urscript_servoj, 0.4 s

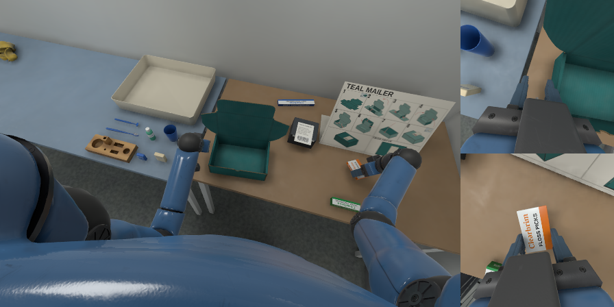R joints 31 28 60 12 -81 -59, 572 -458 857, 21 11 -97, 45 -89 0, 54. L joints 1 -3 106 -5 -73 3, 525 241 904, 50 9 -86, 8 -100 -5, 36. Torso joints 763. Base. Camera 95 14 1671, 48 11 -87, 22 -98 0
servoj([0.5402, 0.4855, 1.0474, 0.2072, -1.4055, -1.0292]) # right
rq_move(110) # right
servoj([0.0197, -0.0583, 1.8545, -0.0793, -1.2742, 0.0460]) # left
rq_move(157) # left
set_torso([0.763])
set_base([0.000, 0.000, 0.0000])

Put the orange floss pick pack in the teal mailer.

servoj([0.3390, 0.3909, 1.2688, 0.1390, -1.5854, -0.6849]) # right
rq_move(122) # right
servoj([0.0185, -0.0583, 1.8546, -0.0803, -1.2745, 0.0472]) # left
